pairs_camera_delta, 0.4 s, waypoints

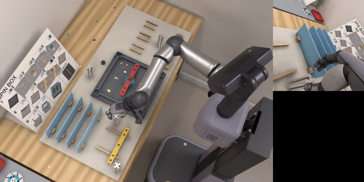R -93 120 1546, -6 43 90, -100 -1 -6, 37, tips 12 14 105, 20 64 106, 6 64 105, -8 34 53. Base. Camera 1608, 6 -41 -91

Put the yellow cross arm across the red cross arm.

position x=+18 y=+59 z=+0 rotation rx=-0.4 ry=+8.2 rz=+17.2 grip=-1 thumb thumb_x=+0 thumb_y=+0 thumb_z=+0 index index_x=+0 index_y=+0 index_z=+0 middle middle_x=+0 middle_y=+0 middle_z=+0 ring ring_x=+0 ring_y=+0 ring_z=+3 | base forward=+0 left=+0 turn_left=+0.0
